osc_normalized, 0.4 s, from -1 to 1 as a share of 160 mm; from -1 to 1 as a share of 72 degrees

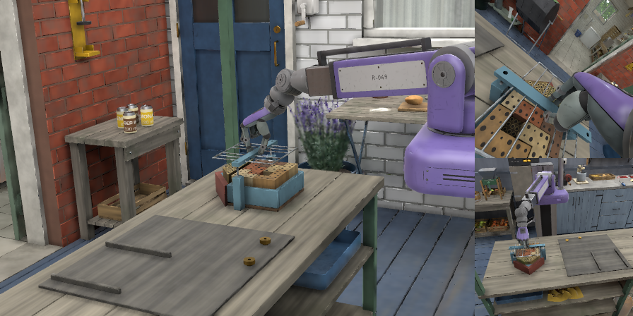R 657 -228 144, 1 0 -100, 100 -5 1, 17, tips 16 29 122, 23 61 123, 6 61 122, -8 29 64, -17 31 57. Base. Camera -116 1520 674, 41 -87 -28, -91 -42 -5

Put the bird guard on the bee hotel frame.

[0.012, 0.004, -0.033, 0.003, -0.006, 0.007, 0.96, 0.000, 0.000, 0.000, 0.000, 0.000, 0.000, 0.000, 0.000, 0.000, 0.000, 0.000, 0.000, 0.000, 0.000, 0.000, 0.000, 0.000, 0.000]
